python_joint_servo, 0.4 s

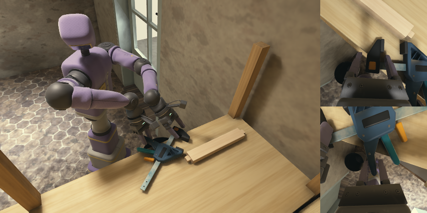R joints -34 135 31 117 -90 56 80, 382 -220 1169, 38 -14 -91, -34 -94 0, 22. L joints 94 -14 -91 54 52 -66 -115, 495 -142 1174, 71 -15 -69, -20 -98 1, 54. Torso joints 508. Camera 555 -675 1809, -19 70 -69, 96 28 3
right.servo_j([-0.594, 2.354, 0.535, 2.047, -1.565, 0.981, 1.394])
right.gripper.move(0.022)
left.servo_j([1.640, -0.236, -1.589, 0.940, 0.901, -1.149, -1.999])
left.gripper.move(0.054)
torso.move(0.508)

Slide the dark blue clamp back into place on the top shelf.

right.gripper.move(0.000)
left.servo_j([1.676, -0.177, -1.573, 1.094, 0.904, -1.229, -1.936])
